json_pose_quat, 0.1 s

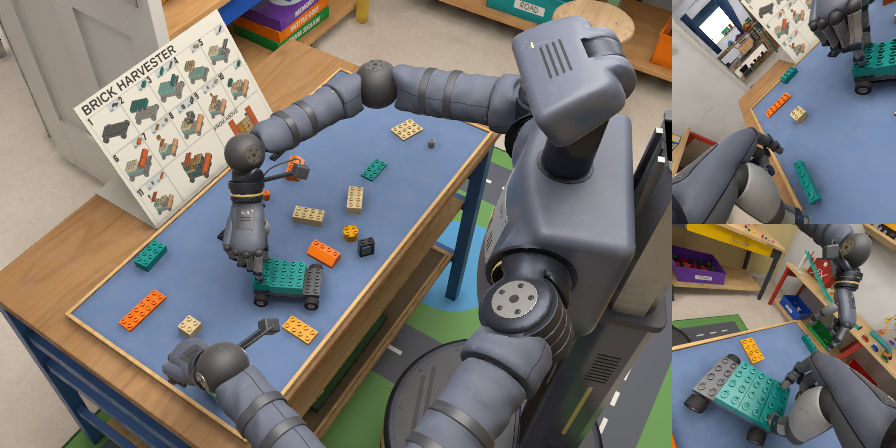R 527 51 821, -9 -2 -100, -17 99 0, 21, tips 15 23 124, 15 73 125, 6 44 66, -10 41 60, -21 40 54. L 547 296 809, 0 0 -100, -87 50 0, 56, tips 15 2 125, 15 -95 126, 6 -44 74, -10 -40 66, -21 -39 59. Base. Camera 191 772 1859, 17 -63 -76, -97 -25 0
{"right": {"position": [0.527, 0.051, 0.821], "rotation": [0.044, 0.084, -0.995, 0.005], "gripper": 0.021, "thumb": [0.015, 0.023, 0.124], "index": [0.015, 0.073, 0.125], "middle": [0.006, 0.044, 0.066], "ring": [-0.010, 0.041, 0.060], "little": [-0.021, 0.040, 0.054]}, "left": {"position": [0.547, 0.296, 0.809], "rotation": [0.001, -0.501, 0.866, -0.001], "gripper": 0.056, "thumb": [0.015, 0.002, 0.125], "index": [0.015, -0.095, 0.126], "middle": [0.006, -0.044, 0.074], "ring": [-0.010, -0.040, 0.066], "little": [-0.021, -0.039, 0.059]}, "base": [0.000, 0.000, 0.000]}

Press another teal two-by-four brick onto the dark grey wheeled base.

{"right": {"position": [0.527, 0.053, 0.819], "gripper": 0.006, "thumb": [0.015, 0.026, 0.124], "index": [0.015, 0.070, 0.125], "ring": [-0.010, 0.042, 0.059]}, "left": {"ring": [-0.010, -0.040, 0.065]}}
